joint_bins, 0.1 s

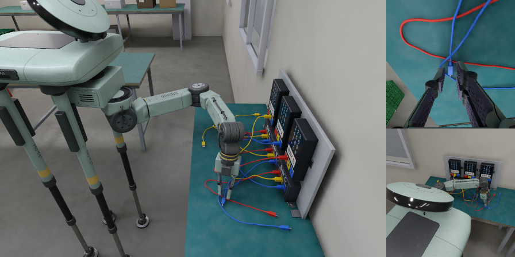R joints -40 91 83 109 -99 -86 27, 676 -170 50, -3 -21 -98, 99 -12 0, 21. Torso joints 618. Base. Camera 673 -767 777, -15 79 -59, 99 17 -2

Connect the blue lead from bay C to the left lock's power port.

128 126 130 128 131 129 128 44 128 128 128 128
